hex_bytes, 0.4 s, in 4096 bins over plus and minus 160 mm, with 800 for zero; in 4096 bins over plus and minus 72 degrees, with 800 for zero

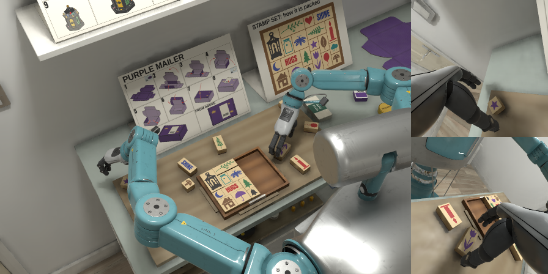R 202 1109 915, 0 100 0, -58 0 -81, 81, tips 15 -1 124, 21 95 126, 4 95 126. L -311 1087 802, 0 100 0, 97 0 -25, 87, tips 15 4 124, 21 -98 125, 4 -98 125. Base. Camera 1182, -4 76 65, 100 5 0

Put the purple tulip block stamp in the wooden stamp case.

8018048CE8008008003EC7FF83F8008007D78008007BD800800800800800800800180800800800800800800800800800800800800
